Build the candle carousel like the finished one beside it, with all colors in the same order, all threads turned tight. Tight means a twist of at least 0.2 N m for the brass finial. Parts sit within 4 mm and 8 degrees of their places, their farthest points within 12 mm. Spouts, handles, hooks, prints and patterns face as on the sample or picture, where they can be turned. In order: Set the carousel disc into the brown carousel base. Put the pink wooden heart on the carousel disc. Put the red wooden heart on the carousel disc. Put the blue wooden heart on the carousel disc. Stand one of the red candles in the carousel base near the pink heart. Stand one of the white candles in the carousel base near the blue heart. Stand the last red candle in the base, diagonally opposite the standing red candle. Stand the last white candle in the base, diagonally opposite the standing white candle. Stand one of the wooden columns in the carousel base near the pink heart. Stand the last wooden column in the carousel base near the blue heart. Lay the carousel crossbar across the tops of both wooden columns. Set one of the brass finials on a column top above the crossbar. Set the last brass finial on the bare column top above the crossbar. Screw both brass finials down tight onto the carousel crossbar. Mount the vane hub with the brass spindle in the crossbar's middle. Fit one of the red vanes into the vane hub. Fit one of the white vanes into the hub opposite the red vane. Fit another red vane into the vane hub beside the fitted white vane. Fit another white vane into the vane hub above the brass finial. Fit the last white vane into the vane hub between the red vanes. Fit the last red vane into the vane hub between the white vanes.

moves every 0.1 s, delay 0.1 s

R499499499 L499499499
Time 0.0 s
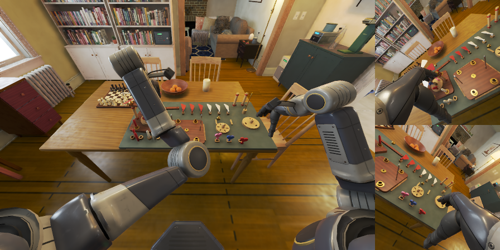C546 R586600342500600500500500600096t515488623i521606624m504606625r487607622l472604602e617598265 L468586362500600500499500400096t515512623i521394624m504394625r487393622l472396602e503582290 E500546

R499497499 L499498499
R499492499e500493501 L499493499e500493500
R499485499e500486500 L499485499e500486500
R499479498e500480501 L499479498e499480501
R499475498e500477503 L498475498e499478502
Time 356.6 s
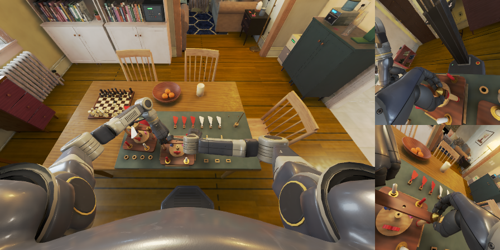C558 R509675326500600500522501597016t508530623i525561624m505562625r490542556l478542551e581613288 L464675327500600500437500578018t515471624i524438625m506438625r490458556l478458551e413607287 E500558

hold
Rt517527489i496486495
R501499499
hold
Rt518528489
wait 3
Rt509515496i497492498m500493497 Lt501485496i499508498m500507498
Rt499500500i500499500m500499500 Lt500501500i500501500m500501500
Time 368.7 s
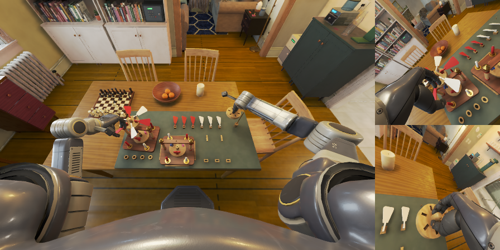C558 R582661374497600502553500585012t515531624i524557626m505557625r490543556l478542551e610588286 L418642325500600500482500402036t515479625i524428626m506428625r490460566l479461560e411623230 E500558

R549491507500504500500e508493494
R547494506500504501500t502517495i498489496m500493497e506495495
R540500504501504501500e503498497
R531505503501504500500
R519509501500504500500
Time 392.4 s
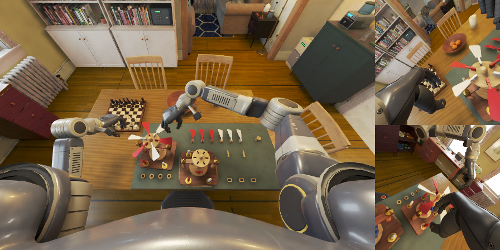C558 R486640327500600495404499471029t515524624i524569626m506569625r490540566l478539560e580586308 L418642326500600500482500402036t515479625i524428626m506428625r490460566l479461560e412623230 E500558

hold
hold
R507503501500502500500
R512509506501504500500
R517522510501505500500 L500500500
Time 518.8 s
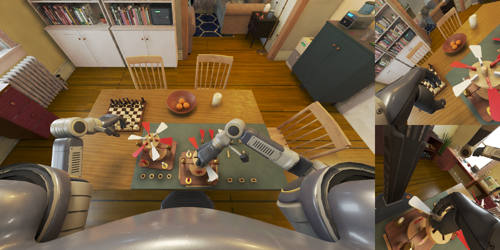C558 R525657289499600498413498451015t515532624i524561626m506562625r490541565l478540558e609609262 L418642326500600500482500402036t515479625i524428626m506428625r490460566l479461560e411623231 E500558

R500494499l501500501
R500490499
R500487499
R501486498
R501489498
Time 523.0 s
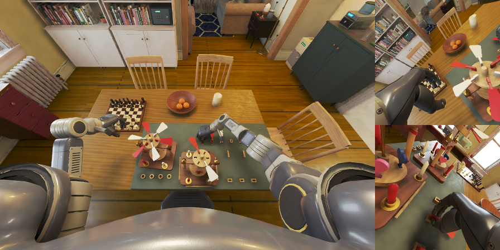C558 R531709345498600497400498500007t515535625i524556626m506558625r490541566l479540559e575616289 L418642325500600500482500402036t515479625i524428626m506428625r490460566l479461560e411623230 E500558

Rt500500499i499498499m500495500
Rt500505498i499497499m500499499
Rt501512496i498494498m500497498r500500498l500500499
Rt502519494i498491497m500495497r500500497l500500497
Rt502519493i497490496m500493496r500500497
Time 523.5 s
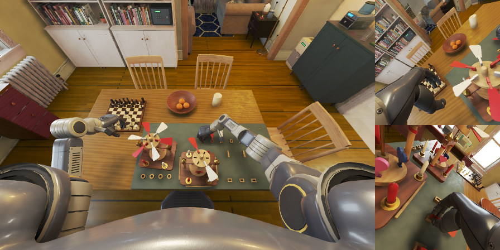C558 R531709345498600497400498501003t515537624i524553626m506555625r490541566l479540559e574616289 L418642325500600500482500402036t515479625i524428626m506428625r490460566l479461560e411623230 E500558

Rr500500497l501500498
Rt502517494r500500497l501501498
R500498499r500500497l501501498
R500496499r500500497l500500498
R501494499i498490496r500500497l500500498
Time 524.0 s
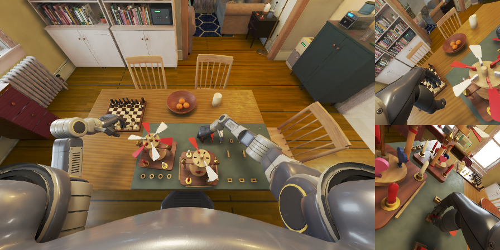C558 R531709345498600497400498501001t515538624i524553626m507555625r490541561l479540555e575616289 L418642325500600500482500402036t515479625i524428626m506428625r490460566l479461560e411623230 E500558

R501491499
R500488499r500501498l500501498e510496500
R500485499
R501484499
R501490499r499501499l500501499
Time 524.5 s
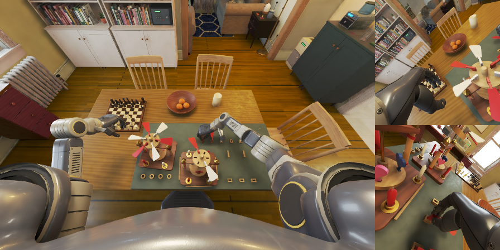C558 R531704345498600498400498501001t515538624i524553626m507555625r490541557l479541552e580615288 L418642325500600500482500402036t515479625i524428626m506428625r490460566l479461560e411623230 E500558

hold
hold
R500494499m499492496r500501499
R500488499
R501481499
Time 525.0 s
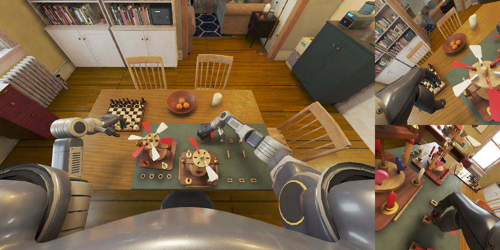C558 R531701345498600497400498501001t515538624i524553626m507555625r490542556l478542551e582614287 L418642325500600500482500402036t515479625i524428626m506428625r490460566l479461560e412623230 E500558

R501476499
R501476498
R500479498
R500484499e508494502
R500489500
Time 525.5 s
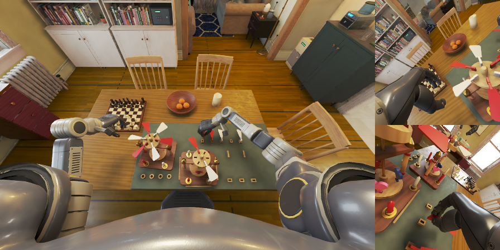C558 R531690345498600498400498501001t515538624i524553626m507555625r490543556l478542551e588613284 L418642325500600500482500402036t515479625i524428626m506428625r490460566l479461560e411623230 E500558

R500494499
hold
hold
hold
B498496500
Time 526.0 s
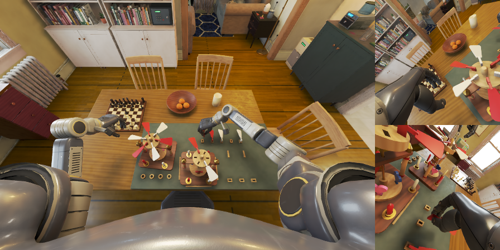C558 R531687345498600497400498501001t515538624i524553626m507555625r490543556l478542551e590611285 L418642325500600500482500402036t515479625i524428626m506428625r490460566l479461560e411623230 E500558

B494486500
B488472500
B483460500
B479452499
B478449499
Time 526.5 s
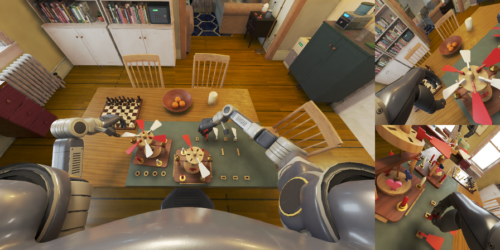C558 R533687344498600497400499501001t515538624i524553626m507555625r490543556l478542551e590611285 L420642325501600500482500402036t515479625i524428626m506428625r490460566l479461560e411623230 E500558

B480452499
B483461500
B488474500
B495488500
hold
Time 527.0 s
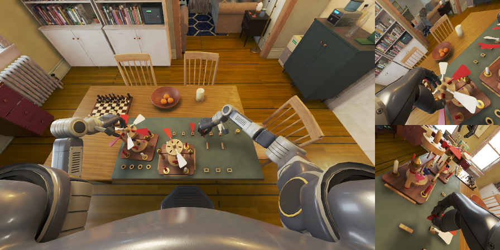C558 R529687346497600498400497501001t515538624i524553626m507555625r490543556l478542551e586611286 L417641326500600500482500402036t515479625i524428626m506428625r490460566l479461560e408623232 E500558

hold
Rt503517494
R503499498
hold
hold
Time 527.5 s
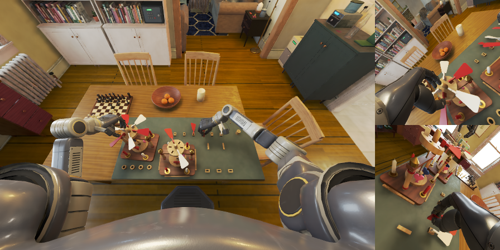C558 R531687345498600497400498501001t515538624i524553626m507555625r490543556l478542551e591611284 L418642325500600500482500402036t515479625i524428626m506428625r490460566l479461560e412623230 E500558

hold
hold
hold
R498495498500504499500
R498490497499509497500
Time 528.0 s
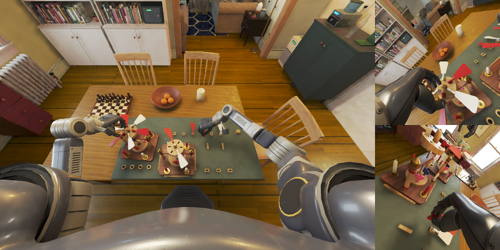C558 R531687345498600497400498502001t515538624i524553626m507555625r490543556l478542551e590611285 L418642325500600500482500402036t515479625i524428626m506428625r490460566l479461560e412623230 E500558

R496486494498513496500
R493483492498516495500
R489482490498517495500
R487482489498517495500
R486482488498517494500e508493501
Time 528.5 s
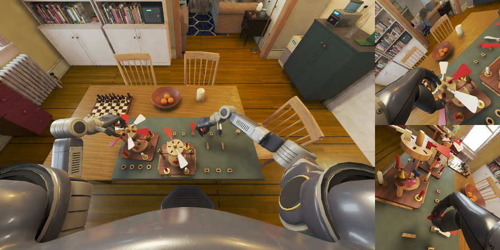C558 R527679342505600494404507528001t515538624i524553626m507555625r490543556l478542551e595611281 L418642325500600500482500402036t515479625i524428626m506428625r490460566l479461560e411623230 E500558

R486482488498517494500e505493504
R486483487498518495500t504517494i498491497m498492496e501496504
R486484487498518495500e498498504
R486484487498517495500
R485484487498517495500
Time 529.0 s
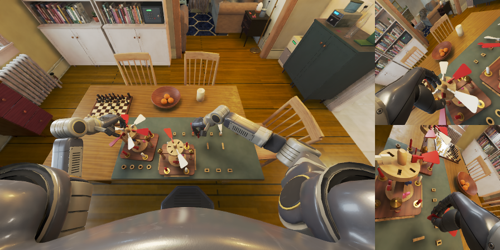C558 R519669335513598487419518556001t516538624i525553626m505554625r490543556l478542551e597608282 L418642326500600500482500402036t515479625i524428626m506428625r490460566l479461560e411623230 E500558

R485484488498518495500t503517494m500493497
R485484488498518495500
R486484487498517495500
R486485487498517495500
R486485487498518495500e480498516
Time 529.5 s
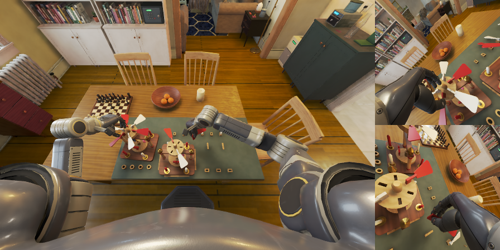C558 R512661329517596479444527578001t516538624i525553626m506555625r490543556l478542551e591610286 L418642326500600500482500402036t515479625i524428626m506428625r490460566l479461560e411623230 E500558

R486484487498518494500
R486484487498517494500
R486485487498517495500
R486485487498517495500
R486486486498517495500t502517494
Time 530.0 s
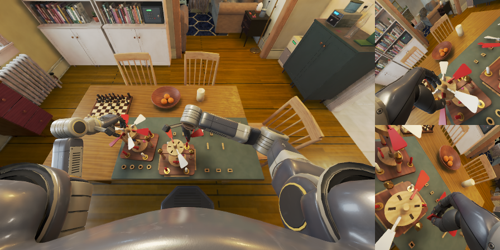C558 R504652322518594470475534591001t516538624i525553626m506555625r490543556l478542551e579609294 L418642326500600500482500402036t515479625i524428626m506428625r490460566l479461560e412623230 E500558

R486488486498517495500
R486490487498517495500
R488494489497517494500e472495509
R491499491498516495500
R495504494499512496500
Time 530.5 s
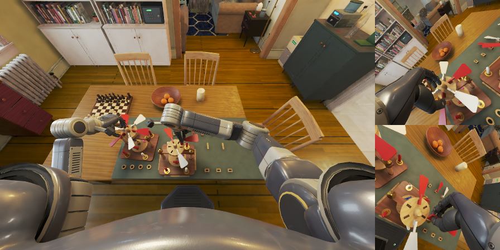C558 R496647315516591461509538592001t516538624i525553626m506555625r490543556l478542551e563607300 L418642326500600500482500402036t515479625i524428626m506428625r490460566l479461560e412623230 E500558

R499506497499508498500
R501508499
R502509499
hold
R501501499500500500500
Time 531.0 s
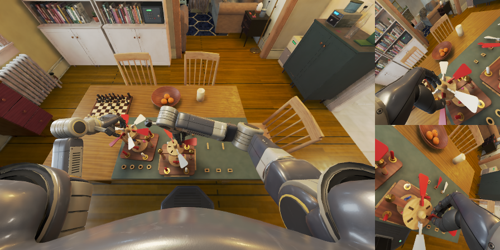C558 R495651314514590458519539590001t516538624i525553626m506555625r490543556l478542551e559609299 L418642326500600500482500402036t515479625i524428626m506428625r490460566l479461560e412623230 E500558

hold
hold
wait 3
R502499498
Rt501516494i497490496
R502500499
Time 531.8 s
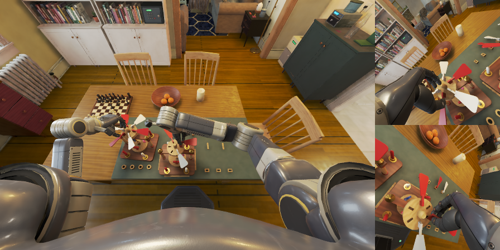C558 R495651314514590458519539590001t516538624i525553626m506555625r490543556l478542551e559609299 L418642326500600500482500402036t515479625i524428626m506428625r490460566l479461560e412623230 E500558

hold
hold
R501503498503497500500t502520492i497489495m500492495
R501506497506495500500m500491495
R501505497505497500500t503521492
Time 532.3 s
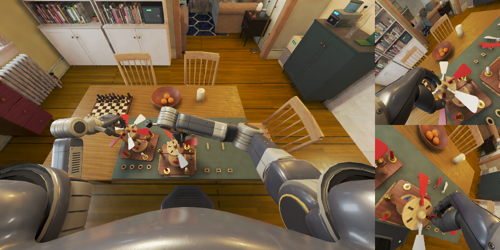C558 R495652314515590460518538591001t515538624i525552626m506555625r490543556l478542551e560609299 L418642325500600500482500402036t515479625i524428626m506428625r490460566l479461560e412623230 E500558

R501503499i496490496
hold
R501500501
R499499501500498500500
R498499500501496500500
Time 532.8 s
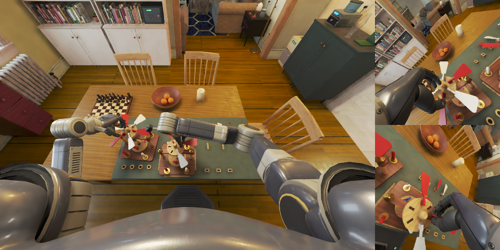C558 R495654314516592464515534593001t515538624i525553626m506555625r490543556l478542551e560610298 L418642326500600500482500402036t515479625i524428626m506428625r490460566l479461560e412623231 E500558

R498500499502496500500
R499500499503496501500
R500499497506497502500
R501498495508498502500
R501499496506499501500e504499500
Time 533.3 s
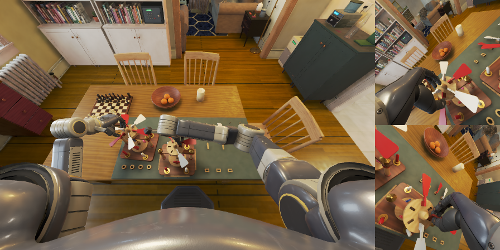C558 R494654314517594470508529595001t515538624i525553626m506555625r490543556l478542551e561610298 L418642326500600500482500402036t515479625i524428626m506428625r490460566l479461560e412623230 E500558

hold
hold
hold
hold
R502499497505501502500
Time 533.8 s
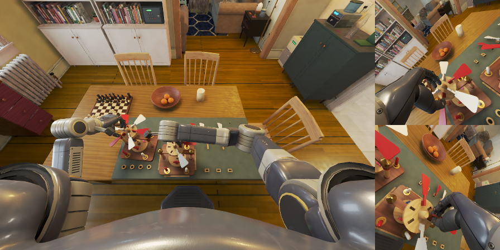C558 R494654314517595475507524597001t515538624i525553626m506555625r490543556l478542551e562610298 L418642326500600500482500402036t515479625i524428626m506428625r490460566l479461560e412623230 E500558

R503499495510502503500
R504500494511502505500
R504500494511500506500
R504501495510499506500t504520492i496488495
R504501495510500508500
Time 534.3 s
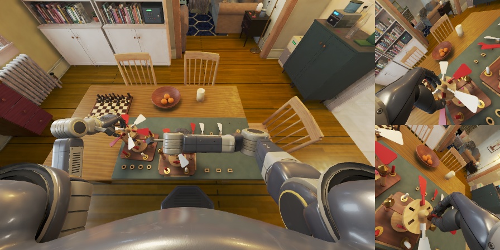C558 R495654313509599492507508599001t515538624i525553626m506555625r490543556l478542551e566612295 L418642326500600500482500402036t515479625i524428626m506428625r490460566l479461560e412623231 E500558

R506502495510501510500e521505490
R507503494509502511500e523505489
R505503495506503507500
R503503496502504501500
R501502497500503499500
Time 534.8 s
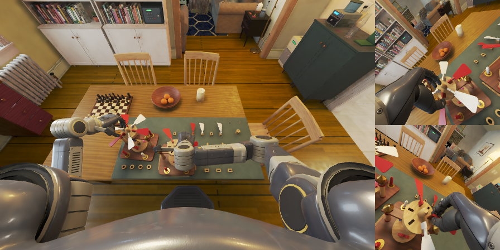C558 R496655311494600507511494599001t515538624i524553626m506555625r490543556l478542551e574615290 L418642326500600500482500402036t515479625i524428626m506428625r490460566l479461560e411623231 E500558

hold
hold
hold
Rt504524490i496486494m499489494
R501501499499499500500t505531485i495482492m499485492
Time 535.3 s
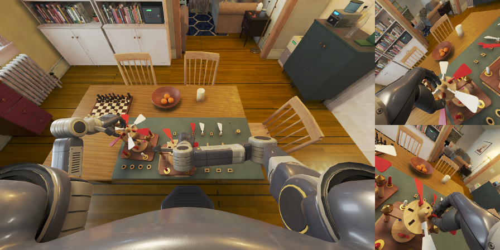C558 R497655311495600507513494599001t515538624i524553626m506555625r490543556l478542551e573616290 L418642326500600500482500402036t515479625i524428626m506428625r490460566l479461560e411623231 E500558

R501502500499498501500t505532484i495482491m499485491
R501502500499498501500t505533483i495481491m497484491
R501503499499498500500
R501503499499499500500m502487493
R501504500m498485492
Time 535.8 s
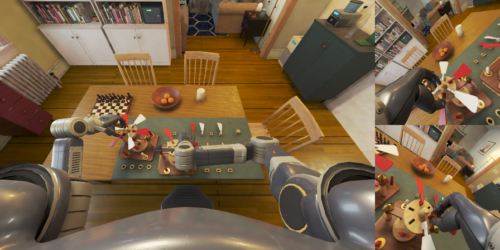C558 R497656311493600505510496599000t515539624i524552626m507554624r490543556l478542551e575615289 L418642326500600500482500402036t515479625i524428626m506428625r490460566l479461560e411623231 E500558

R501504499
R501504499m496484490
R500504499
R500504499
R501504499
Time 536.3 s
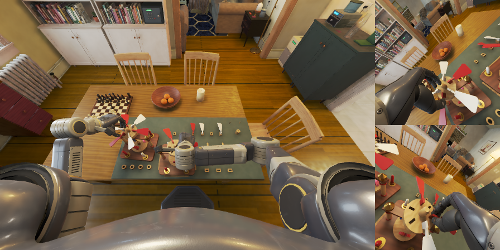C558 R497657311493600504510496599000t515539624i524552626m509554624r490543556l478542551e575615289 L418642326500600500482500402036t515479625i524428626m506428625r490460566l479461560e411623231 E500558

R501504499
R501505499
R500505499
Rt507533483i495482491m496483490
R500505498
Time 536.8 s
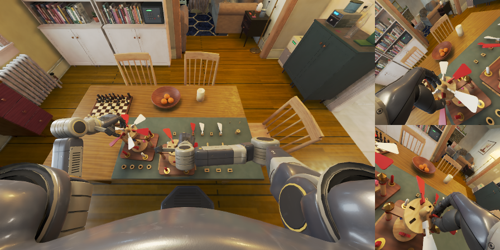C558 R497658311493600505510496599000t515539624i524552626m509554624r490543556l478542551e575616289 L418642326500600500482500402036t515479625i524428626m506428625r490460566l479461560e411623231 E500558

Rm497484491
R501505499
Ri496480491m499485492
hold
Ri496481491m500486493
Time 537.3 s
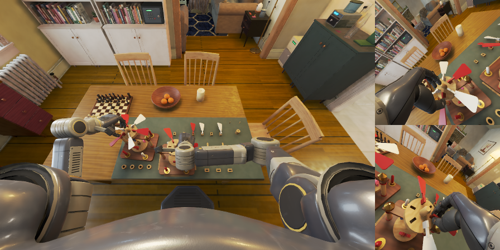C558 R497658311493600505510496599000t515539624i524553626m504554625r490543556l478542551e576616289 L418642326500600500482500402036t515479625i524428626m506428625r490460566l479461560e411623231 E500558

hold
R500506498i495482491m502487493
hold
Rt507532484i496480490
R500502499500500499500i496479489m499484491
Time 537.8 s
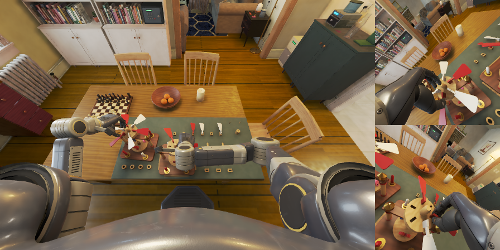C558 R497658311493600505510496599000t515540624i522554626m506555625r490543556l478542551e576616289 L418642326500600500482500402036t515479625i524428626m506428625r490460566l479461560e411623231 E500558

R499499499500500498500
R498498499500500495500t505531484i495481491
R497498500500500494500
R498498499500500496500
R500498499
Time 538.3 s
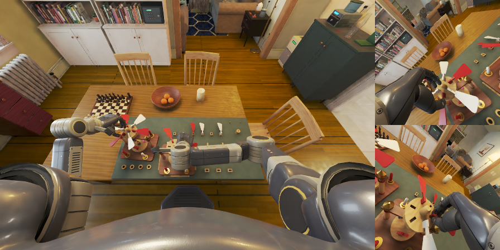C558 R496657311500600505510495599000t515539624i523554626m506555625r490543556l478542551e572616290 L418642326500600500482500402036t515479625i524428626m506428625r490460566l479461560e412623231 E500558

Ri495479490
hold
Rt505530486i495481491m499485492
Rt502515495i496491497m499493497
Rt499500500i499501500m501500500
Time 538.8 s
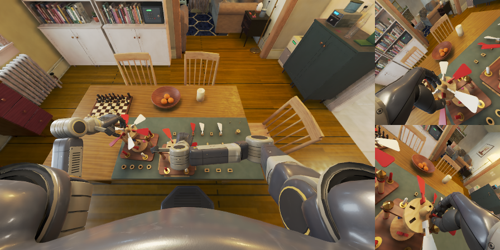C558 R496657311500600505510495599000t516539624i525553626m505555625r490543556l478542551e571616290 L418642326500600500482500402036t515479625i524428626m506428625r490460566l479461560e411623231 E500558

Rt500499500i499502500m501502500
Rt500498500i500503500m501503500
Rt500497499i500504499m500503499
Rt500495499i499507499m500505499r500499502l500499502
R501500499t500496500m500504500r500499504l500499503
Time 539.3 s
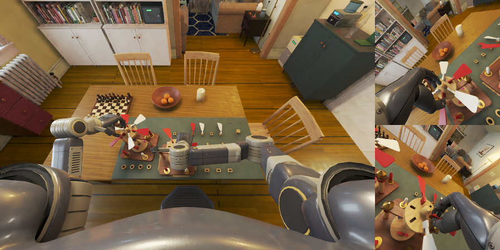C558 R496657311500600505510495599008t515535624i524558626m506558625r490543556l478542551e571616290 L418642326500600500482500402036t515479625i524428626m506428625r490460566l479461560e411623231 E500558

Ri500503500r500497505l501498506
Rr500499506l500499504
Rl500500503
R501499499r500501503l500500502
R501497499r500500502
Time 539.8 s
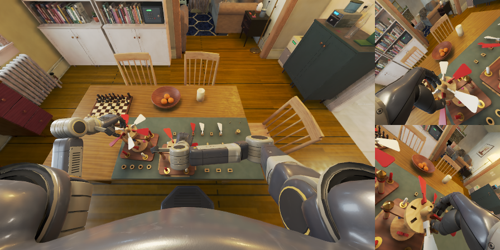C558 R496657311500600505510495599016t515532624i524562625m506562625r490540564l478540557e571616290 L418642326500600500482500402036t515479625i524428626m506428625r490460566l479461560e412623231 E500558

R501494499r500500502
R501490499l500500501
R501487499r500500501e498495505
R501486499l501499501e498494506
R501489499
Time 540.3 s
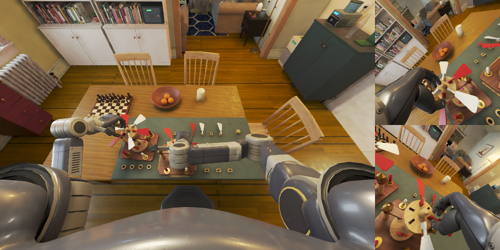C558 R496653311500600505510495599016t515532624i524562625m506562625r490540566l478540559e570615291 L418642326500600500482500402036t515479625i524428626m506428625r490460566l479461560e412623231 E500558

hold
R501498499
R501499499
Rt500499500i500501500m500501500
R501495499t500493500i500507500m500508500 L501494499
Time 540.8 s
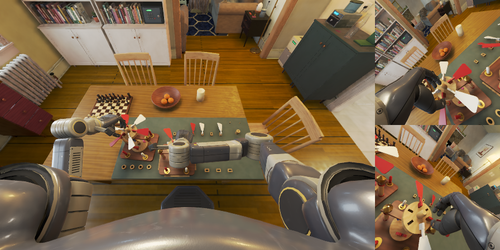C558 R496651311500600505510495599016t515532624i524562625m506562625r490540566l479539559e570614292 L418642326500600500482500402036t515479625i524428626m506428625r490460566l479461560e412623231 E500558

R501488499 L501487499
R501477499 L501477499
R501466499 L500467498
R501464499e489489514 L500467498
R500468498e490484517 L501475499
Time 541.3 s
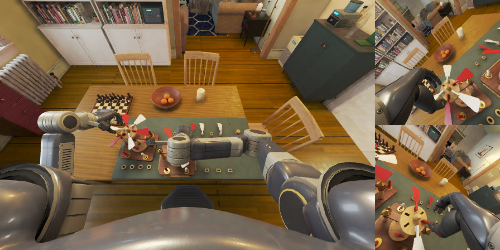C558 R496639311500600505510495599030t515525624i524569625m506570625r490540566l479539559e568612295 L418631325500600500482500402036t515479625i524428626m506428625r490460566l479461560e406620234 E500558

R500472499e494463530 L501481499
R501472499e496447537 L501482499
R502471499e496443533 L501484499500499500500
R501470499e496448525 L501486499
R501475498e497460516 L501491498
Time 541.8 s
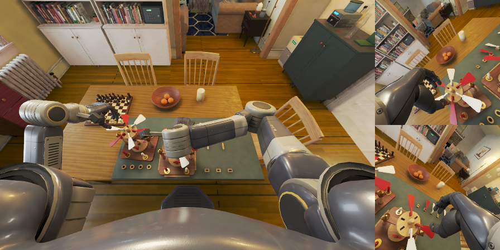C558 R496623311500600505510495599030t515525624i524569625m506570625r490540566l479539559e564591310 L418621325500600500483500402036t515479625i524428626m506428625r490460566l479461560e399614238 E500558

R501483498e498475508
R501491499e501488504
hold
hold
hold
